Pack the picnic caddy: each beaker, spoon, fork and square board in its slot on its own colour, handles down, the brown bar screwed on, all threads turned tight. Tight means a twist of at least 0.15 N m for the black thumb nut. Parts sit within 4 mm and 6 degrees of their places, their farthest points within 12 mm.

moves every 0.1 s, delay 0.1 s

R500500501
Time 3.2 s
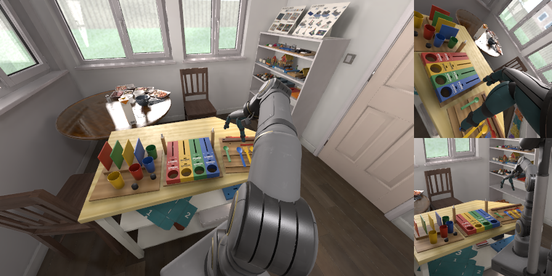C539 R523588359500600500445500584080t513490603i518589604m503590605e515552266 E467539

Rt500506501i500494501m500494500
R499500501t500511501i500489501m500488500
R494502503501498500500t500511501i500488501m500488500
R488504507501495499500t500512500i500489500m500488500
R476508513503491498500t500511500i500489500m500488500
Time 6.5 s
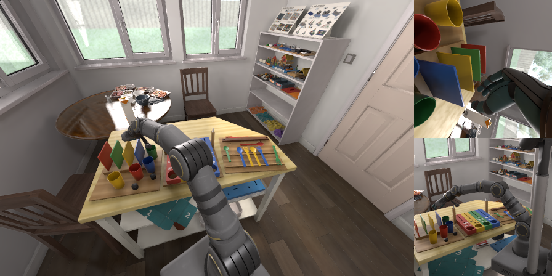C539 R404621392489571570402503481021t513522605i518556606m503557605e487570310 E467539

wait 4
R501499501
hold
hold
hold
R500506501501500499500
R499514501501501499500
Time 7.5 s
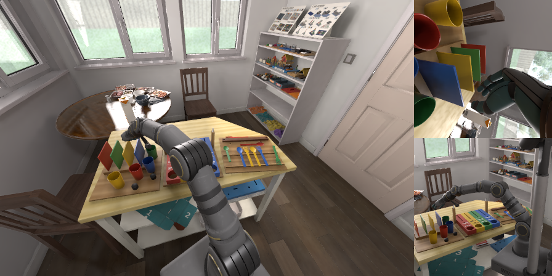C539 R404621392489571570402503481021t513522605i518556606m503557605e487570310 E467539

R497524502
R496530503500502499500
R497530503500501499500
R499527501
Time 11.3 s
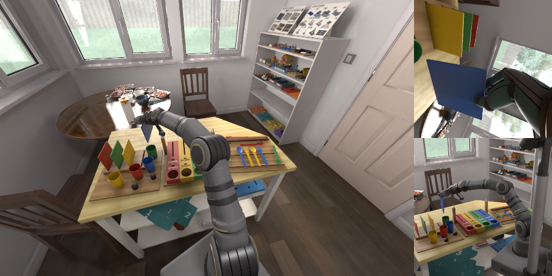C539 R419605414480548585402492482001t513532604i517546606m503545606e505573321 E467539

R556476529509500507500e543509510
R560478523e538504503
R562482519502499502500e533500497
R565487513498499500500e528496493
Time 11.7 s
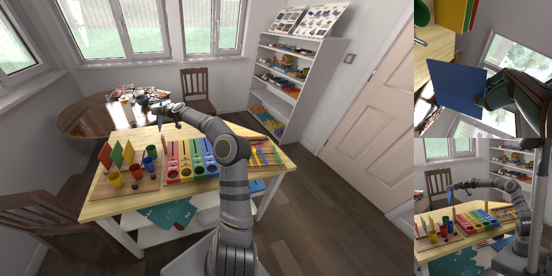C539 R438597423477538590403487481001t513532604i517546606m503545606e519575322 E467539

R566493509495499498500e523493491
R567500503492500495500
R566505498489500493500
R565509493487500492500
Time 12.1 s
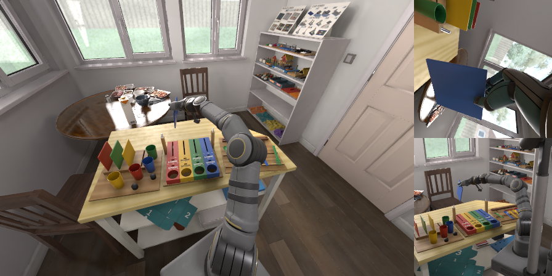C539 R458594426477543588403488480001t513532604i517546606m503545606e525573320 E467539

R564512489485500491500
R563513485484500491500
R560513483484500490500
R551511483486500492500
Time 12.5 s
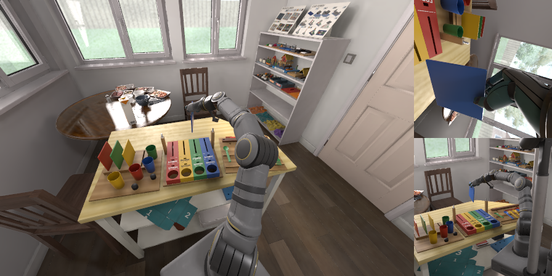C539 R479599423482558580402494482001t513532604i517546606m503545606e529571315 E467539

R538509486489500493500
R523506491493500496500
R512503495
hold
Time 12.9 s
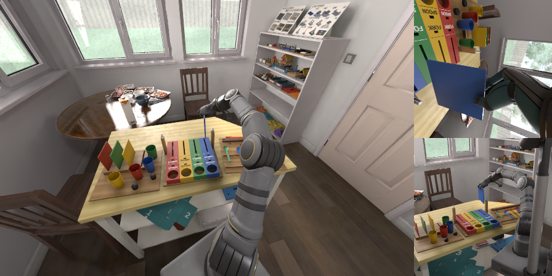C539 R494602417487569571402500482001t513532604i517546606m503545606e531569313 E467539

hold
hold
hold
hold
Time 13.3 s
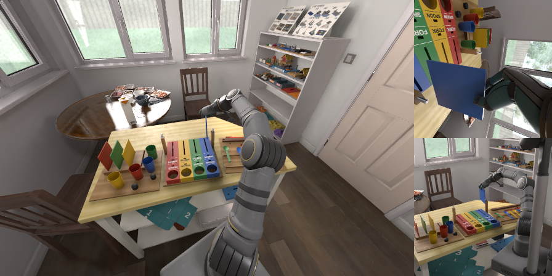C539 R495603417487570570402500482001t513532604i517546606m503545606e532569313 E467539

hold
R498500500
hold
hold
hold
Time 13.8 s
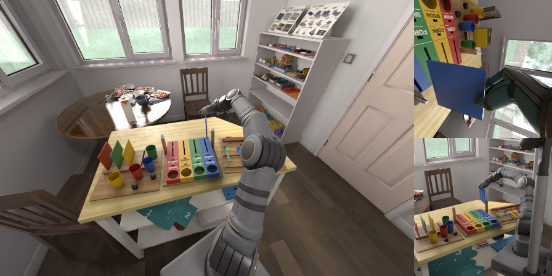C539 R495603417487570570402500482001t513532604i517546606m503545606e531569313 E467539

hold
R500504500500498500500
R501511499501495501500
R502523498503492503500
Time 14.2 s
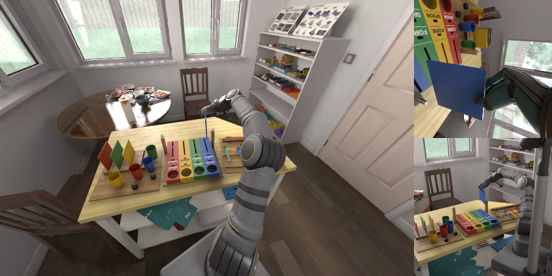C539 R495603417487570570402500481001t513532604i517546606m503545606e531569313 E467539

R502534497505489504500
R502543497505489504500
R501546498504491503500
R501540499502494502500
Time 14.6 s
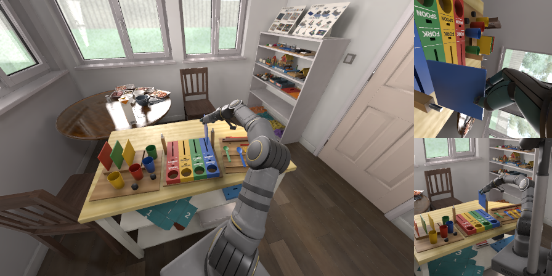C539 R495617416474566571405497469001t513532604i517546606m503545606e538575316 E467539

R501532499
R500521499
R500514500
R500507500
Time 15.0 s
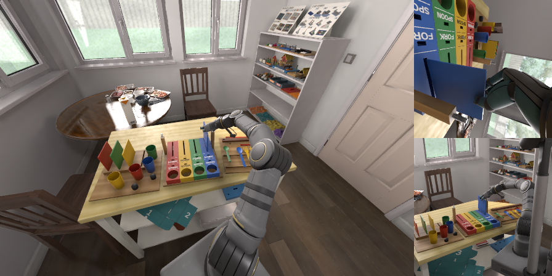C539 R495625416472565571406496466001t513532604i517546606m503545606e540578317 E467539

R500504500
hold
hold
hold
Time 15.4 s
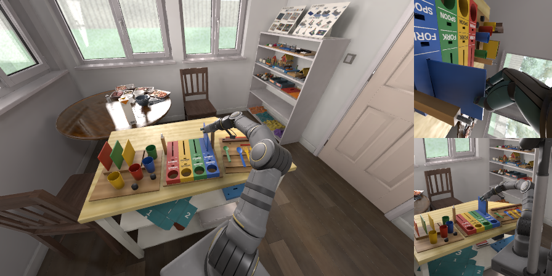C539 R495627416472565571406496466001t513532604i517546606m503545606e540578317 E467539

R499501501
R499502502499500500500
R499505503497500500500
R499507504495500499500
R499509505495500499500
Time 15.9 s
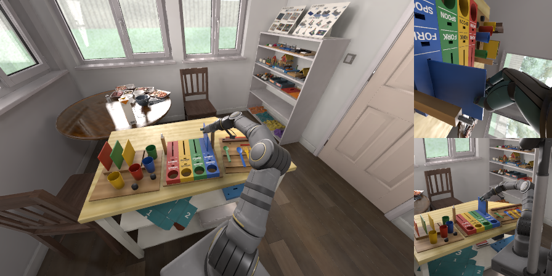C539 R495628416472566570406496466001t513532604i517546606m503545606e540579318 E467539

R499511504496500499500
R499514503
R500514502
R500513501
